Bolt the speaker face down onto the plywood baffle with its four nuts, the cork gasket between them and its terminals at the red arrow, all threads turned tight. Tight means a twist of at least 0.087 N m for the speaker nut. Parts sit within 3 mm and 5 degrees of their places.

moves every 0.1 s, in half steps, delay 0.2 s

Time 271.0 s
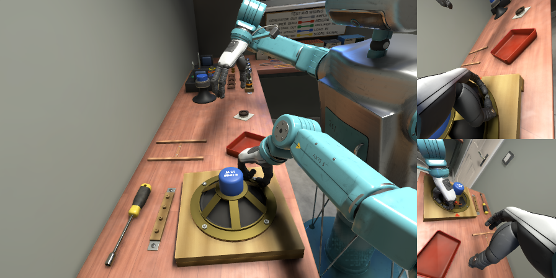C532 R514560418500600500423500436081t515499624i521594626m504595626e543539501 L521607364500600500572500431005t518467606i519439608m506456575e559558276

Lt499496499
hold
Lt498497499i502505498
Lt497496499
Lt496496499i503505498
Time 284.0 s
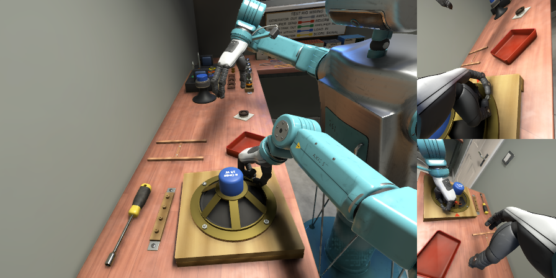C532 R514560418500600500423500436081t515499624i521594626m504595626e543539501 L522607364500600500572500430000t510463606i527444607m506456575e559558276

Lt507504500i492496500
Lt509503500i491497500
Lt506501500i494500500
Lt503498500i498504500
Lt501495499i501507499
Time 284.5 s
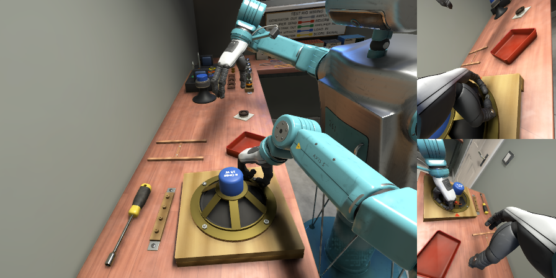C532 R514560418500600500423500436081t515499624i521594626m504595626e543539501 L521607363500600500572500431005t517467605i519438607m506456575e559558276

Lt500494499i501507499
Lt499496499
Lt498497499i501505498
Lt498497499
Lt497496499i503505498
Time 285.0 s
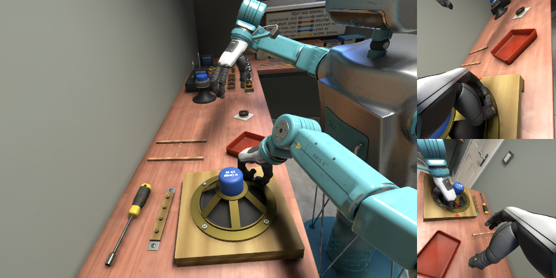C532 R514560418500600500423500436081t515499624i521594626m504595626e543539501 L521607364500600500572500431000t519464606i518442608m506456575e559558276

Lt496496499
Lt496495499i503506498
hold
Lt498495499i501506498
hold
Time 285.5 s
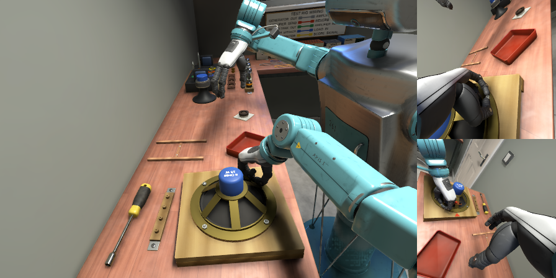C532 R514560418500600500423500436081t515499624i521594626m504595626e543539501 L522607364500600500572500430000t513463606i523444608m506456575e559558276

Lt497501500i503500499
Lt496503499i504497499
Lt497504500i502496500
Lt501504500i498495500
Lt506504500i494496500
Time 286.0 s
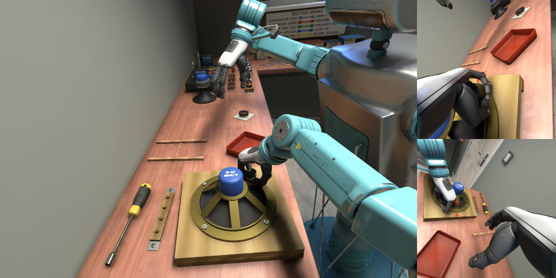C532 R514560418500600500423500436081t515499624i521594626m504595626e543539501 L522607364500600500572500430000t510463605i527443607m506456575e559558276

Lt509503500i492497500
Li493499500
Lt504499500i496502499
Lt501497500i499506499
Lt500495499i501507499
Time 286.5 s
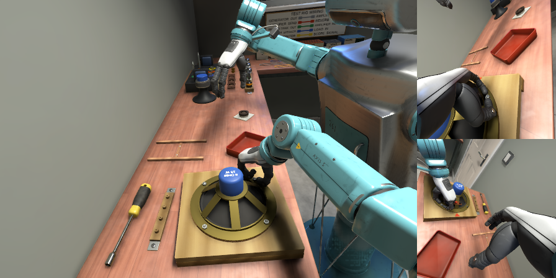C532 R514560418500600500423500436081t515499624i521594626m504595626e543539501 L521607363500600500572500431005t518467605i519439608m506456575e559558276

Li501506499
Lt499497499
Lt498497499
Lt497496499i502505498
Lt497496499i503505498
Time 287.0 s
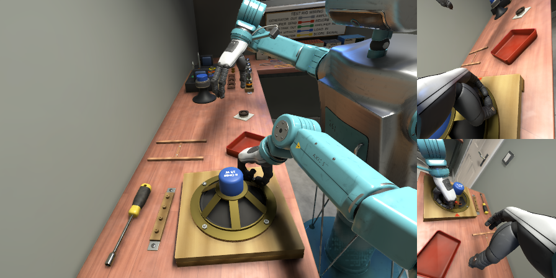C532 R514560418500600500423500436081t515499624i521594626m504595626e543539501 L521607364500600500572500431000t518464606i519443608m506456575e559558276

Lt496495499i503506498
Li503506498
Lt498495499
hold
Lt497500500i501501500
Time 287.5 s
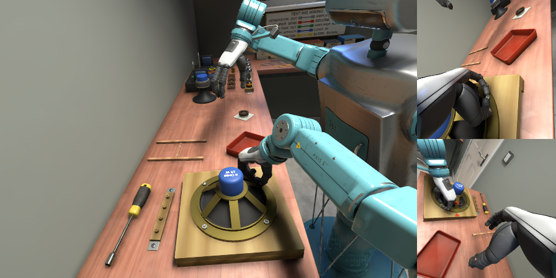C532 R514560418500600500423500436081t515499624i521594626m504595626e543539501 L521607364500600500572500431000t513463606i524444608m506456575e559558276

Lt495503500i503498500
Li503497500
Lt500504500i501496500
Lt504504500i496496500
Lt508504500i492496500
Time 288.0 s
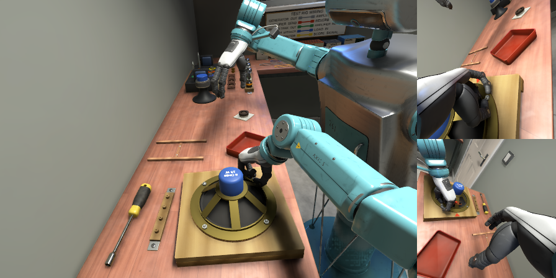C532 R514560418500600500423500436081t515499624i521594626m504595626e543539501 L522607364500600500572500430000t509463606i527443608m506456575e559558276

Lt509503500i492497500
Lt506500500i495501499
Lt502497500i498505499
Lt500495499i500507498
Lt499495499i501507499
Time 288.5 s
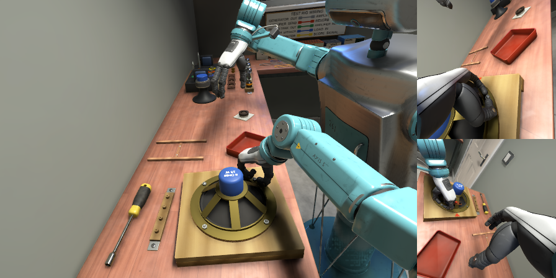C532 R514560418500600500423500436081t515499624i521594626m504595626e543539501 L521607363500600500572500431004t519467606i518439608m506456575e559558276

hold
Lt498497499
Li502505498
Lt497496498i503505497
Lt496496498
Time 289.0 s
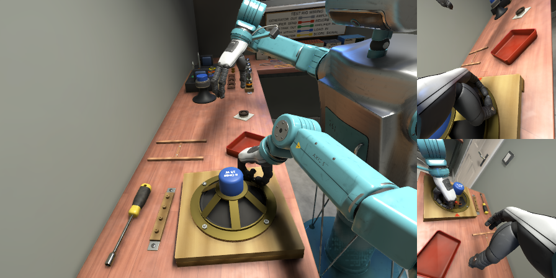C532 R514560418500600500423500436081t515499624i521594626m504595626e543539501 L521607364500600500572500431000t518464606i519443608m506456575e559558276

Lt497495499i503506498
Lt498495499
Lt498495499
Lt497499500i501502499
Lt496502500i503499499
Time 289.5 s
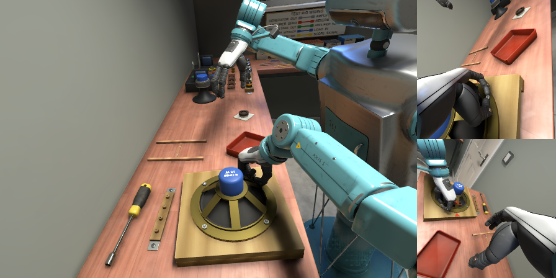C532 R514560418500600500423500436081t515499624i521594626m504595626e543539501 L521607364500600500572500431000t513462606i524445608m506456575e559558276

Lt496503500i504497500
Lt498503500i502496500
Lt502504500i497496500
Lt506504500i492496500
Lt509503500i491497500
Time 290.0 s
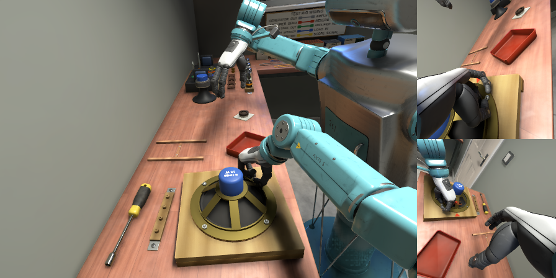C532 R514560418500600500423500436081t515499624i521594626m504595626e543539501 L522607364500600500572500430000t510463605i528442608m506456575e559558276

Li494499500
Lt504499499i498503499
Lt501496499i500506499
Lt500494499i501507499
Lt499496500
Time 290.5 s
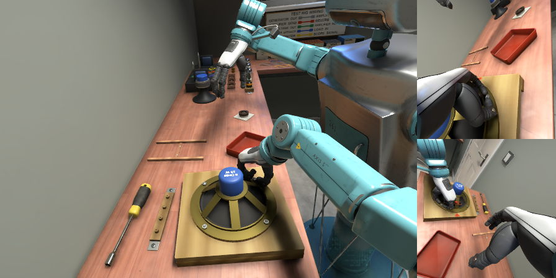C532 R514560418500600500423500436081t515499624i521594626m504595626e543539501 L521607363500600500572500431003t519466605i518440607m506456575e559558276

Li501505498
Lt498497499
Lt497497499i502505498
Lt496496499i503505498
Li503506498
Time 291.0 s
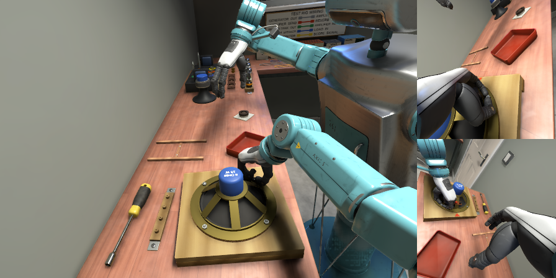C532 R514560418500600500423500436081t515499624i521594626m504595626e543539501 L521607364500600500572500431000t517464606i519442608m506456575e559558276

Lt497495499i502506498
Li501506498
Lt499495499
Lt497501500i503501499
Lt496503499i504498499
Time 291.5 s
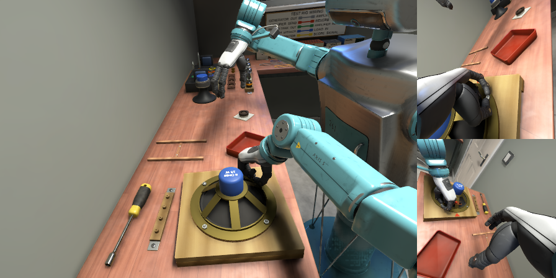C532 R514560418500600500423500436081t515499624i521594626m504595626e543539501 L521607364500600500572500431000t512462606i524445608m506456575e559558276

Li503497500
Lt500503500i499495500
Lt505504500i495495500
Lt508504500i491496500
Lt508502500i492499500
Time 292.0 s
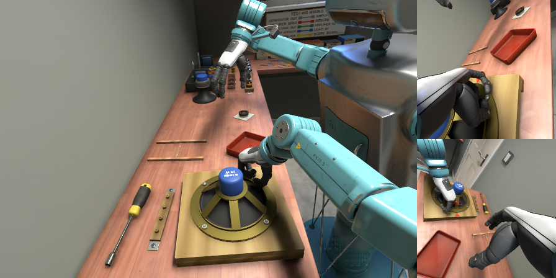C532 R514560418500600500423500436081t515499624i521594626m504595626e543539501 L522607364500600500572500431001t510465605i527441607m506456575e559558276

Lt505499500i496502500
Lt502497500i499505499
Lt501495499i501507499
Lt499495499i501506499
hold
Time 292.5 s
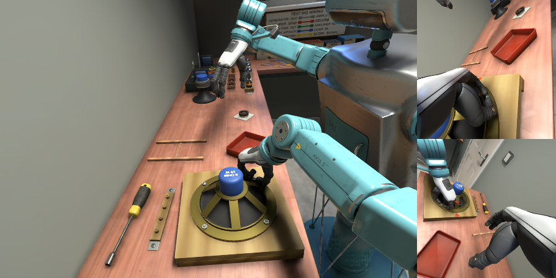C532 R514560418500600500423500436081t515499624i521594626m504595626e543539501 L521607363500600500572500431001t519466605i518442607m506456575e559558276

Lt498497499
Lt498497499i502505498
Lt497496499i503505498
Lt496496499
Lt497495499i503506498
Lt498495499
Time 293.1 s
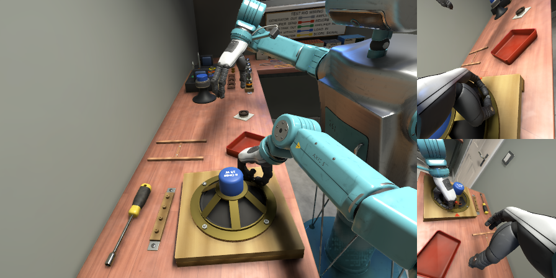C532 R514560418500600500423500436081t515499624i521594626m504595626e543539501 L521607364500600500572500431000t516464606i521443608m506456575e559558276

Lt499495499i501506498
Lt497500500i501501500
Lt496502500i503498500
Lt496503500i503497500
Lt499504500i501496500
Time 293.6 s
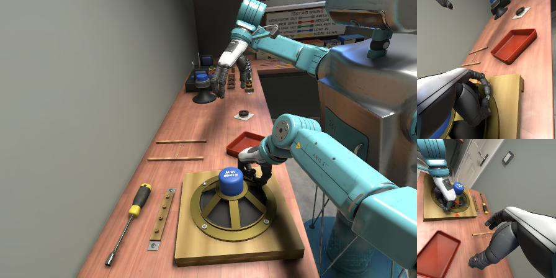C532 R514560418500600500423500436081t515499624i521594626m504595626e543539501 L521607364500600500572500430000t511462606i525445608m506456575e559558276

Lt503504500i496496500
Lt507504500i492496500
Lt509503500i492497500
Lt507501499i495500499
Lt503498499i498504499
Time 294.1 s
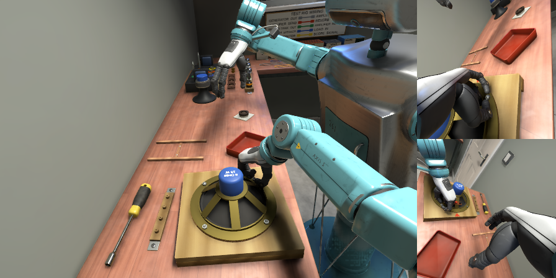C532 R514560418500600500423500436081t515499624i521594626m504595626e543539501 L521607363500600500572500431003t513466606i523440608m506456575e559558276

Lt500495499i500507498
Lt500494500i501507499
Lt499496500
Lt499497499
Lt498497499
